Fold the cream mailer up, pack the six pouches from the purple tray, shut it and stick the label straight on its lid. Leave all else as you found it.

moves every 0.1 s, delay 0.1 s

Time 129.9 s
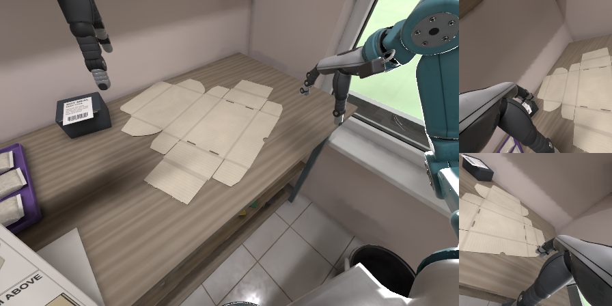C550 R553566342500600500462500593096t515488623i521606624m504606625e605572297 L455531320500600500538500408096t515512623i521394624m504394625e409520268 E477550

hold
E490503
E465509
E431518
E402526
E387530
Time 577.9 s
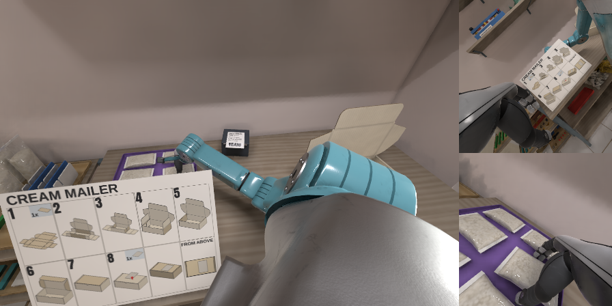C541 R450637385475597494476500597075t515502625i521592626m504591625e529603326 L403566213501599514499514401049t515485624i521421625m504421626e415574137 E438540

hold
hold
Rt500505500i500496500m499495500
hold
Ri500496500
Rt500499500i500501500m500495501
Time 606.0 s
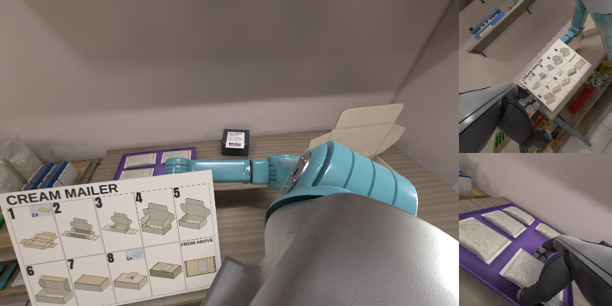C541 R448637362475597497485500599066t515507625i521588625m504588625e537591338 L403566213501599514499514401049t515485624i521421625m504421626e415574137 E438540

Ri499472497m500485498
R500501500t503540491i499472496
R500496500
R501490501
R505483504
R511482506t502537489i500469493m501481496
R513483508t501522492i500478494m501484497
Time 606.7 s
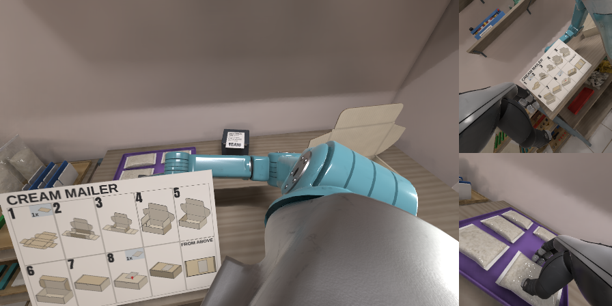C541 R448632363475597496485500599025t518534621i520571624m504576624e538589340 L403566213501599514499514401049t515485624i521421625m504421626e415574137 E438540

R513479509t501512496i500487497m500486498e512482510
R508486506t497480509i500511505m500505504
R503495502t497485508i500506504m500504504
Rt498489506i500503503m500500503
Rt499501502m500496501
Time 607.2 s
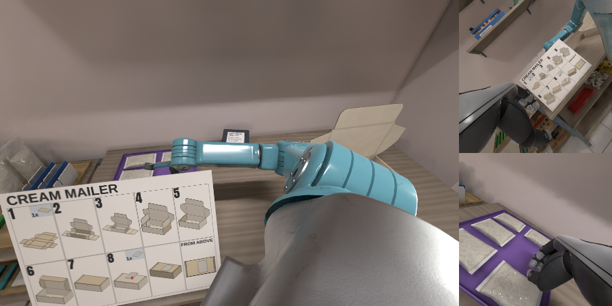C541 R453625366475597496485500599013t516537623i521563625m504567625e542584343 L403566213501599514499514401049t515485624i521421625m504421626e415574137 E438540

Rt500504501i500495500m500495500
Rt500505500i500494500m500495500
Rt500505500i500494500m500494500
Rt500505500i500494500m500495500
Rt500495500i500503500m500501500
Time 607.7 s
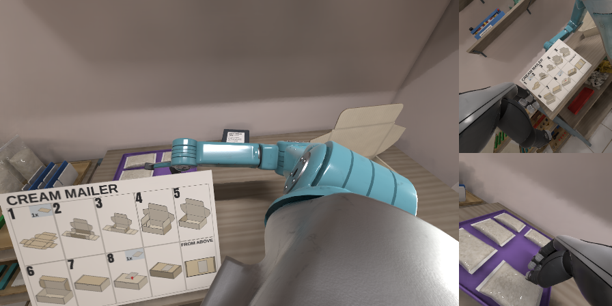C541 R453625366475597496485500599003t515539624i521557626m504559626e543584343 L403566213501599514499514401049t515485624i521421625m504421626e415574137 E438540

R499502498501500498500t500488500i500510500m500508500
R498503496502500496500t500482500i500516500m500514500
R497504495502501496500t500481500i500517500m500516500
R497504495502501496500t500481500i500518500m500517500
R497504494502501496500t500481500i500518500m500517500
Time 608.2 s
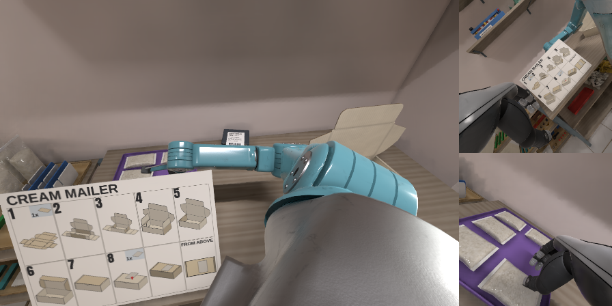C541 R453626364480598498486499599030t515525625i521570626m504570626e540585343 L403566213501599514499514401049t515485624i521421625m504421626e415574137 E438540

R497504495502501496500t500483500i500516500m500516500
R497505495
R498507496501500498500
R499508497
R498508497
